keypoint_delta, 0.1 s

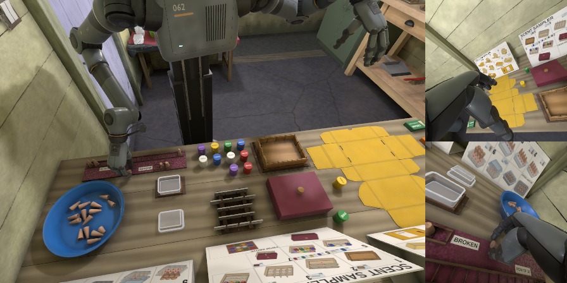R -341 707 414, 1 100 2, -13 2 -99, 8, tips 16 29 124, 25 64 125, 6 43 74, -13 40 66. L 442 325 615, 1 100 -1, -50 1 86, 96, tips 17 13 122, 29 -106 123, 6 -107 125, -18 -107 121. Base. Camera 1551, 0 78 62, 100 1 0

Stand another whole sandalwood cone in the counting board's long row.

R498500499501500496502500505t500500500i500500500m500500500r500500500 L500500500 B500500500
